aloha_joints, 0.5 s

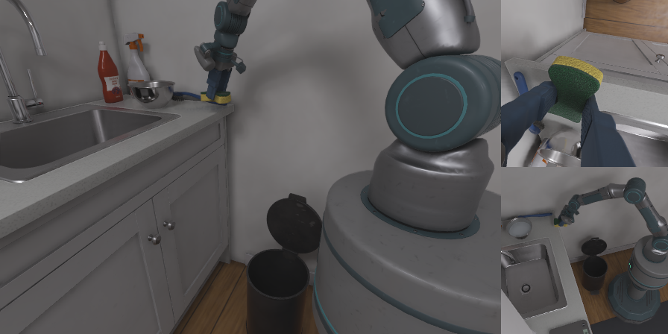R joints 8 33 92 9 31 -32, 728 -87 993, 42 3 -91, -27 96 -10, 40. Torso joints 159. Camera -36 451 1163, 65 -62 -43, -69 -73 1
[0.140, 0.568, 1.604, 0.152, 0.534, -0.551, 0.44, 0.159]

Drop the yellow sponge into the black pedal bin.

[0.152, 0.419, 2.026, 0.039, 0.266, -0.499, 0.42, 0.159]
